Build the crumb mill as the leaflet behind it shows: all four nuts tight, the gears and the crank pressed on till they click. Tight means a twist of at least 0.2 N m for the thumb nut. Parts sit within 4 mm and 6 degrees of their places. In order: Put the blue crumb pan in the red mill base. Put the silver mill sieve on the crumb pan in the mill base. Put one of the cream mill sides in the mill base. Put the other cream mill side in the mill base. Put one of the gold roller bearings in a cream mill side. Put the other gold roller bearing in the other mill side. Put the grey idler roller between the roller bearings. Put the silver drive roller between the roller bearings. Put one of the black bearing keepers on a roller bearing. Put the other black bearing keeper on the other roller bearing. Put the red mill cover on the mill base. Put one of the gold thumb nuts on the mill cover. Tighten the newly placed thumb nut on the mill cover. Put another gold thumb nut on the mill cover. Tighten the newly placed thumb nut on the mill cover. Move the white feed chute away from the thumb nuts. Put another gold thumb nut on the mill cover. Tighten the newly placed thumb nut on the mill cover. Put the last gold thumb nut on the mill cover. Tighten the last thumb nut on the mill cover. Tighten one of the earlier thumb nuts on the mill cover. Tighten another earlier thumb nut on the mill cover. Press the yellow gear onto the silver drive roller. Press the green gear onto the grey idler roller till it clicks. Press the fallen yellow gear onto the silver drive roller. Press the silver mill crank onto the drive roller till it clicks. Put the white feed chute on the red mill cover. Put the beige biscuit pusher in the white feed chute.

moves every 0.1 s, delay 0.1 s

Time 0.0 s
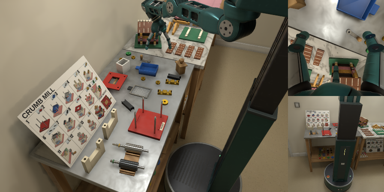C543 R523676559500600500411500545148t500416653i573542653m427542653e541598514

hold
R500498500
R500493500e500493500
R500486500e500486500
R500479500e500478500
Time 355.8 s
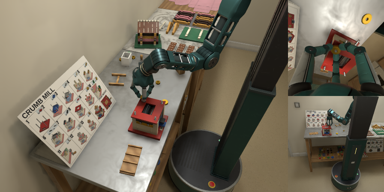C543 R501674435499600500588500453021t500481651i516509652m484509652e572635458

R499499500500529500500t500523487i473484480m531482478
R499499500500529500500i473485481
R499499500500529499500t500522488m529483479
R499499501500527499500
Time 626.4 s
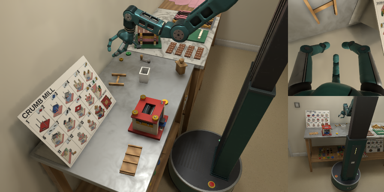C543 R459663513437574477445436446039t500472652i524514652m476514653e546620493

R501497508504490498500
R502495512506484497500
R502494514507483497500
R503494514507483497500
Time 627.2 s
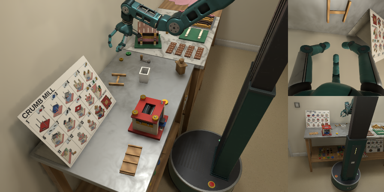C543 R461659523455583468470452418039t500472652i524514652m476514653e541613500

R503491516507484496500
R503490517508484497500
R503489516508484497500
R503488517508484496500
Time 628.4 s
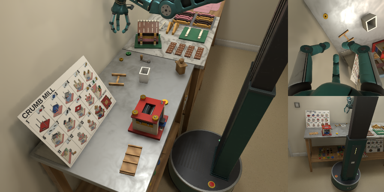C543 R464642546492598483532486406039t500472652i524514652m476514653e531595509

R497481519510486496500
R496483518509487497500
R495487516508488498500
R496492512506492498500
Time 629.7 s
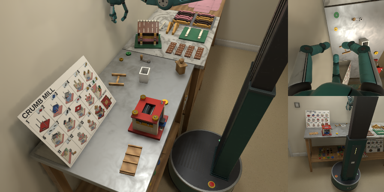C543 R462635557500600500555500417039t500472652i524514652m476514653e529589511

R500516500e500518500
R500519500e500520500
R500525500e501523500
R500528500e501524500
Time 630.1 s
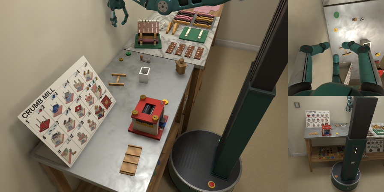C543 R462642557500600500555500417039t500472652i524514652m476514653e529598511

R500526500e501524500
R500524500e501523500
R500522500e500522500
R500521500e500522500
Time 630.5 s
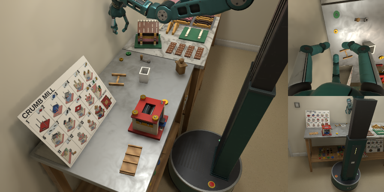C543 R462655557500600500555500417039t500472652i524514652m476514653e529608511

R500521500e500522500
R500521500e500522500
R500522500e500522500
R500522500e500522500
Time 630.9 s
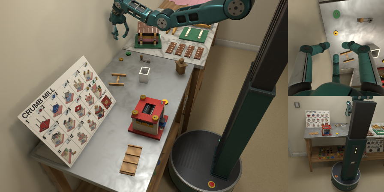C543 R462663557500600500555500417039t500472652i524514652m476514653e529618511

R500522500e500522500
R500521500e500522500
R500521500e500522500
R500522500e500522500
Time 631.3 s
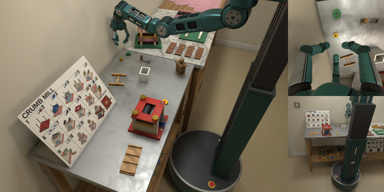C543 R462673557500600500555500417039t500472652i524514652m476514653e529628511

R500521500e500522500
R500522500e500522500
R500522500e500522500
R500522500e500522500
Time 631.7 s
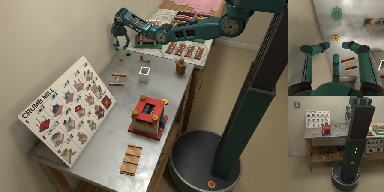C543 R462683557500600500555500417039t500472652i524514652m476514653e529637511

R500521500e500522500
R500519500e500522500
R500515500e500520500
R500510500e500514500
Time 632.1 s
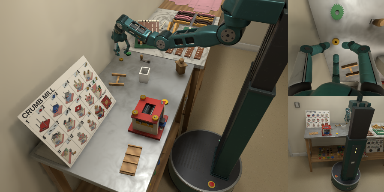C543 R462691557500600500555500417039t500472652i524514652m476514653e529647511

R500505500
hold
hold
hold
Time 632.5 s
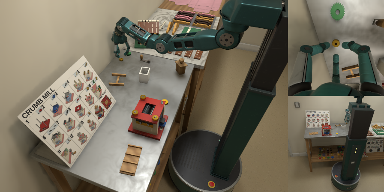C543 R462693557500600500555500417039t500472652i524514652m476514653e528648511

hold
R500501500
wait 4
R500508499
R500516498500501501500
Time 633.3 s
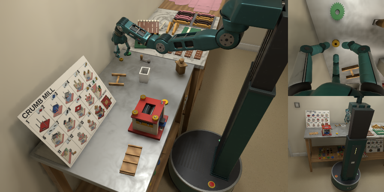C543 R462693557500600500555500417039t500472652i524514652m476514653e529648511

R500519498
R500516500
R501514500
R501511500
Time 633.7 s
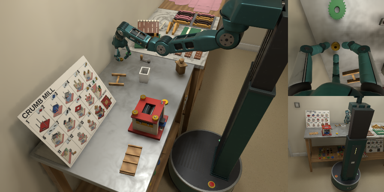C543 R462701557500600500555500416039t500472652i524514652m476514653e530651511

hold
R500501500
Rt500502500i498499500m503498499
Rt500505500i496498500m505497499
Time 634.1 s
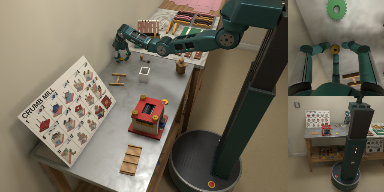C543 R462703557499600500555500416038t500472652i523513652m477513653e530652510

Rm505497500
Rt500505500i496498500m504498500
Rt500505500i496498500m504498500
Rt500505500i496498500m504497500
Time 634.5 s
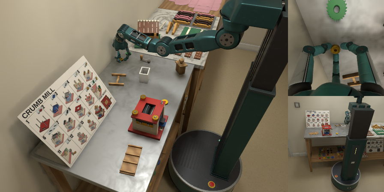C543 R462703557499600500555500416026t500479652i519511652m482510652e530652510

Rt500500501i496498500m504498500
Rt500501499i498499499m502499499
Rt500505498i494497497m506497497
Rt500509496i491495495m510494495
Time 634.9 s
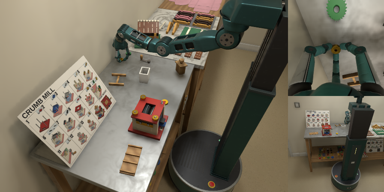C543 R462703557499600500555500416023t500480652i517510652m483510653e530652510

Rt500507497i493496496m508495496
hold
hold
R500498500
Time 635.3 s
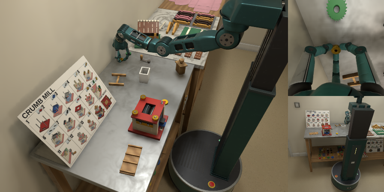C543 R462703557500600500555500416022t500481652i517510652m484509652e530652510

R500496500
hold
hold
hold
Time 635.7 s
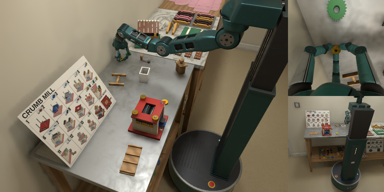C543 R462702557499600500555500416022t500481652i517510652m484509652e530651510

R500498500
R500494500e499494500
R499489500e499488500
R500484500e499483500
R501479500e500480500
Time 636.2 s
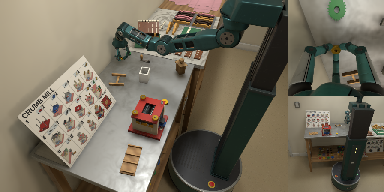C543 R462699557499600500555500416022t500481652i517510652m484509652e530647510

R500475500e500477500
R500473500e499477500
R500476500e499478500
R500479500e500479500
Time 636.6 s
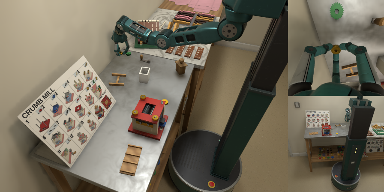C543 R462688557499600500555500416022t500481652i517510652m484509652e530637511

R500480500e500479500
R500479500e500479500
R500478500e500479500
R501480500e500480500
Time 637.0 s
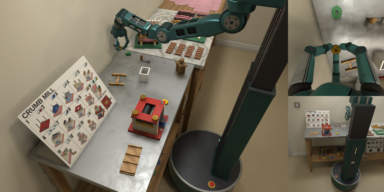C543 R462679557499600500555500416022t500481652i517510652m484509652e530628511

R500480500e500479500
R500479500e500479500
R500478500e500479500
R500480500e500480500
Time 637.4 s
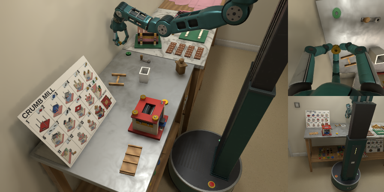C543 R462669557499600500555500416022t500481652i517510652m484509652e530619511

R501481499e500481500
R500479500e500479500
R500479500i494496498m508495496e500479500
R500480500e500479500
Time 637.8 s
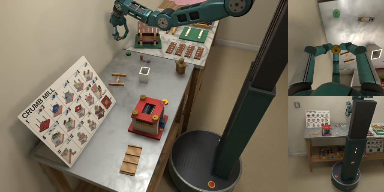C543 R462661557499600500555500416022t500481652i517510652m484509652e530610511

R500481500e500479500
R500483500e500480500
R500488500e500485499
R500495500e500492499
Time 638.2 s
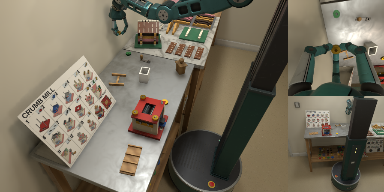C543 R462653557499600500555500416022t500481652i517510652m484509652e530602511

hold
R500499500
hold
hold
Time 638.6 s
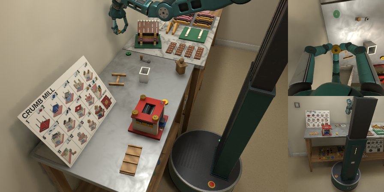C543 R462652557499600500555500416022t500481652i517510652m484509652e530601511

R503498493
R505497484
R508500475500499501500
R511503468499498501500i493495497
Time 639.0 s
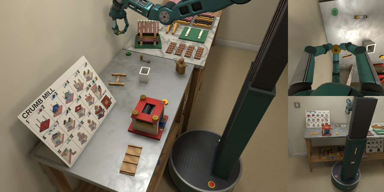C543 R464652551498600500555501416022t500481652i517510652m484509652e532609507

R514506459499496500500i493495496m509494495
R515505453500493499500t500507497i491494496m510494495
R516504450501491499500t500508497i490494495m511493494
R516504448500489499500i491494495
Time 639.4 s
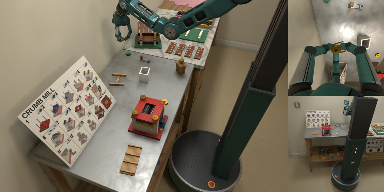C543 R471654532498600501563502422022t500481652i517510652m484509652e539623496

R515504447500488499500i491494495
R514503447500487499500i491494495
R514503448500486499500
R515504448500485499500
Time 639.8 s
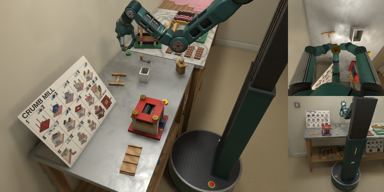C543 R478656506499600501578502438022t500481652i517510652m484509652e547632485

R516504448500485499500
R516504448500484499500
R517504448500484499500
R519505449500484499500
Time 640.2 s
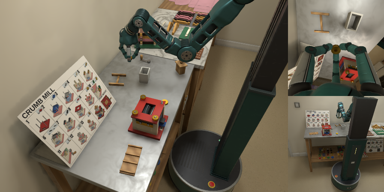C543 R485657486499600502589502455022t500481652i517510652m484509652e555639475

R521505450500483499500i491494496m510493494
R522505452500483499500
R524506452499483499500
R526506453499483499500
